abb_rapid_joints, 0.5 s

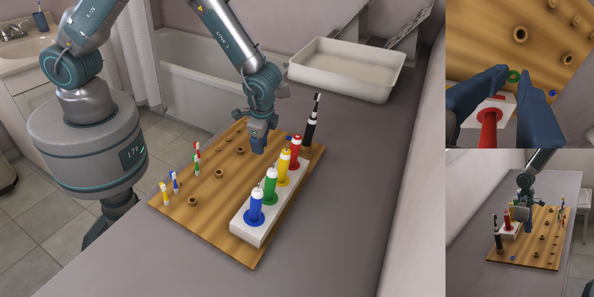R joints 0 40 101 23 39 -8, 598 62 71, 4 24 -97, 17 95 25, 20. Torso joints 189. Camera 666 -603 616, -21 73 -65, 96 28 0
MoveAbsJ [-0.2,39.8,101.5,23.0,38.5,-8.0], vmax, fine, tool0;
g_MoveTo 20.3;
Set_torso [188.7];

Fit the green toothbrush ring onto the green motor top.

MoveAbsJ [7.7,35.4,93.1,18.0,52.2,-5.2], vmax, fine, tool0;
g_MoveTo 17.8;
